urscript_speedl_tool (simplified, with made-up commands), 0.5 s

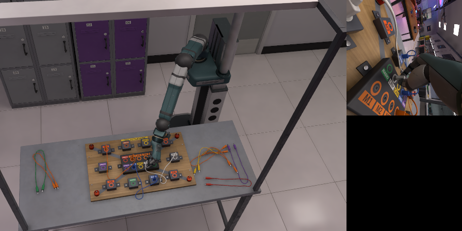R 35 1782 1114, -51 84 -17, 23 -6 -97, 0, tips 14 39 123, 16 57 125, 7 45 63. Base. Camera 1846, 8 77 63, 100 -10 0

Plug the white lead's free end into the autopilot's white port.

speedl(in_tool([0.002, -0.002, 0.000, 0.00, 0.00, 0.00]), a=5)
rq_move(255)
set_thumb([0.001, 0.003, -0.002])
set_index([0.001, -0.005, -0.003])
set_middle([0.000, 0.000, 0.000])
set_base([0.000, 0.000, 0.000])
